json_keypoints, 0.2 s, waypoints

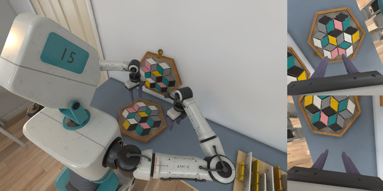R 376 -335 153, 0 0 -100, 90 -43 0, 58. L 470 -30 152, 0 0 -100, -90 43 0, 58. Base. Camera -75 -358 834, 62 31 -72, 45 -89 0
{"right": {"points": [376.5, -334.6, 272.7, 341.3, -317.8, 152.8, 411.5, -351.3, 152.7]}, "left": {"points": [470.0, -30.4, 271.9, 435.0, -13.6, 151.8, 505.1, -47.3, 151.9]}, "base": [0.0, 0.0, 0.000]}

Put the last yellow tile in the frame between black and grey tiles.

{"done": true}
